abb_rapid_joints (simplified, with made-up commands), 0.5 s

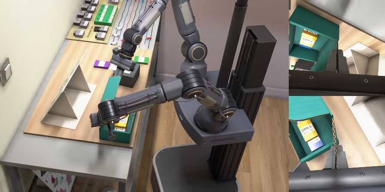R joints -3 19 16 113 -18 26 -18, 480 -69 153, 40 38 -83, 70 -72 1, 2. L joints 9 39 3 69 12 71 -95, 578 195 153, 6 -54 -84, 100 9 1, 2. Torso joints 471. Base. Camera 697 1329 1330, -19 -72 -67, -98 20 6
T_ROB_R: MoveAbsJ [-2.5,19.3,15.5,112.8,-17.8,25.6,-17.8], v10, fine, tool0;
T_ROB_R: g_MoveTo 1.9;
T_ROB_L: MoveAbsJ [8.5,38.6,3.1,69.2,11.9,70.6,-95.4], v10, fine, tool0;
T_ROB_L: g_MoveTo 1.9;
Set_torso [471.1];
Set_base [0.0,0.0,0.0];

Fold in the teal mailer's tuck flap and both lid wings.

T_ROB_R: MoveAbsJ [-46.4,23.1,-18.1,115.4,-46.7,27.5,54.7], v400, fine, tool0;
T_ROB_R: g_MoveTo 0.4;
T_ROB_L: MoveAbsJ [-0.1,24.6,-4.3,94.7,13.9,40.9,-66.3], v300, fine, tool0;
T_ROB_L: g_MoveTo 0.0;
Set_base [0.1,-0.1,0.0];
